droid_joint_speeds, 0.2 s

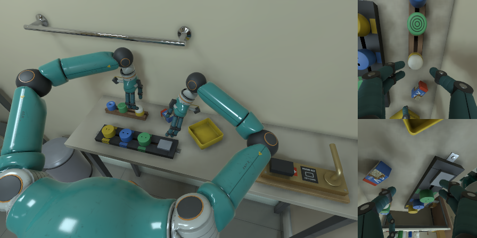R joints 93 60 -44 103 110 -89 -132, 465 -83 79, -14 45 -88, -95 -30 0, 89, tips 0 -54 146, 12 53 146, -12 53 147. L joints 132 51 -91 82 -69 86 52, 560 87 100, 5 -1 -100, 99 -10 5, 50, tips 0 34 145, 12 -33 146, -12 -33 146. Torso joints 405. Base. Camera -41 -238 705, 65 14 -75, 18 -98 -4

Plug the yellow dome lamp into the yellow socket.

[0.00, 0.00, 0.00, 0.00, 0.00, 0.00, 0.00, 0.29, 0.000, 0.000, 0.000, 0.000, 0.000, 0.000, 0.000, 0.000, 0.000, -0.04, 0.00, -0.01, 0.03, -0.03, -0.04, 0.01, 0.60, 0.000, 0.000, 0.000, 0.000, 0.000, 0.000, 0.000, 0.000, 0.000, 0.000, 0.000, 0.000, 0.00]
